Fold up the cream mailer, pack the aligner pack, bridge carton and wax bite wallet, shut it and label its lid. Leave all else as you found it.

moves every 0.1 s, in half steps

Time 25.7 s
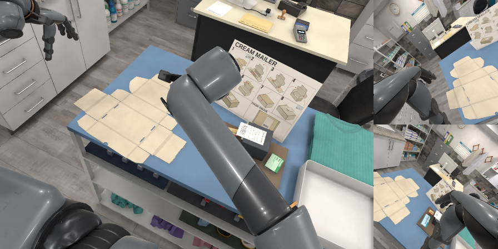C551 R523619360501600500531500595096t517487622i529606623m506607625r482607621e547587251 L418628420500600500469500405096t517513622i529394623m506393625r482393621e337624368

Lt501500500i500499500
Lt520488503i501493497m500496500r500499500
Lt550459496i502480489m500486497r499492497
Lt558429478i503472482m500473491r498484493
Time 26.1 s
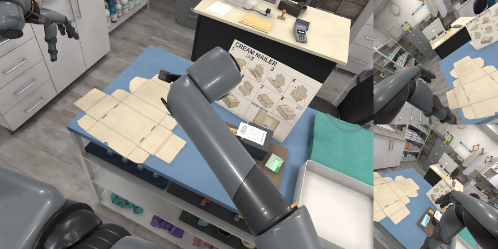C551 R523619360501600500530500595096t517487622i529606623m506607625r482607621e547587251 L418628420500600500469500405096t541500624i530387621m506388624r482391620e337625368

Lt534412459i504468474m500464482r497471483
Lt496424457i502480482
Lt480454472m500486489
Li500497496m500492492r499492492
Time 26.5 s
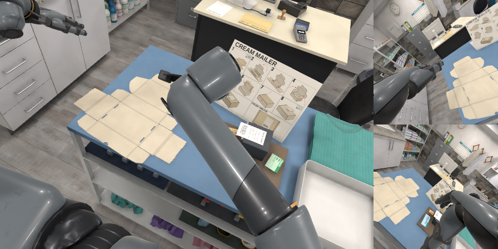C551 R523619360501600500530500595096t517487622i529606623m506607625r482607621e547587251 L418628420500600500469500405033t569405578i533360600m506352607r479362604e337624368

Lt493494497r499493493
Rt501500500i500501500 L500500500t496497499m500497497
Rt520512503i501507497m500504500r500501500 Lt495497499
Rt550541496i502520489m500514497r499509497 Lr500499498
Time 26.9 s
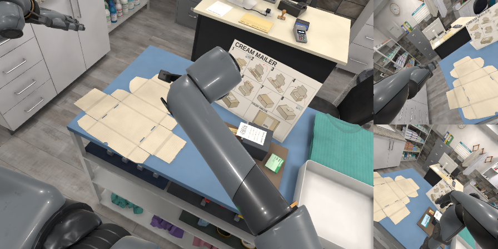C551 R523619360501600500530500595096t518488622i529606623m506607625r482607621e547587251 L418628420500600500469500405029t562399574i533360600m506347601r478355597e337625368

Rt558571478i503528482m500527491r498516493 Lr500499498
Rt534588459i504532474m500536482r497529483 Lr500500499
Rt496576457i502520482 Lr500501501
Rt480546472m500514489 Lr500501501
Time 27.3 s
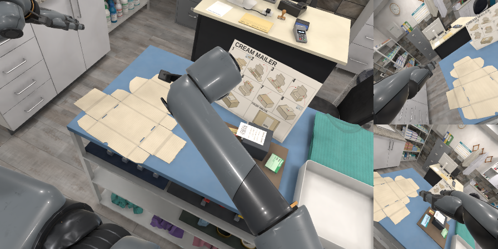C551 R523619360501600500531500595054t582569594i533637603m506642612r480631609e547587251 L418628420500600500469500405027t558397574i533360600m506347601r478355596e337624368

Rt483520489i500503496m500505494r499505495
Rt494505498i499492505m500498501r500501498
Rt500499501i497470513m500479512r501490506
Rt502497503i495450508m500455513r503467512
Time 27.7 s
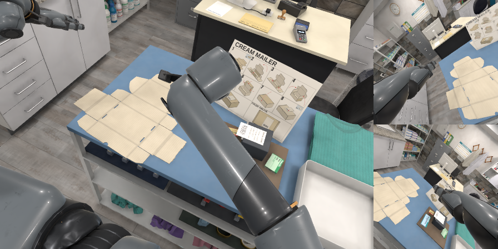C551 R523619360501600500530500595019t564600576i532628608m506643610r479636604e547587251 L418628420500600500469500405027t558397574i533360600m506347601r478356597e337625368

Rt503496503i496454497m500448502r505451505
Rt503496503i498474493m500462496r504457497
Rr502474492
Ri500497498m500492497r501489495
